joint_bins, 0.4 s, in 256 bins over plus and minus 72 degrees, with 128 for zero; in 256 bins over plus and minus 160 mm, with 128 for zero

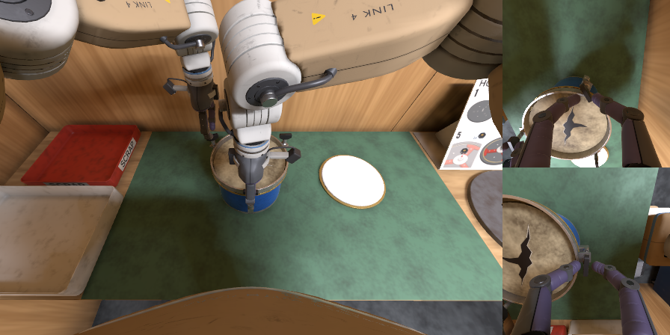R joints 114 -11 -105 92 -70 22 16, 323 1 184, 0 0 -100, -100 4 0, 16, tips 0 -17 146, 0 16 147. L joints 115 -11 -139 52 -58 50 -27, 503 112 201, 0 0 -100, 100 -6 0, 17, tips 0 17 146, 0 -17 147. Torso joints 520. Base. Head 0 53. Camera 95 0 580, 59 0 -80, 0 -100 0

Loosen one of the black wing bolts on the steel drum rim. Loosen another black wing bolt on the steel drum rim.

127 128 128 128 128 128 129 34 128 128 128 128 128 128 130 127 123 131 135 131 50 34 128 128 128 128 128 128 128 128 128 128 128 128
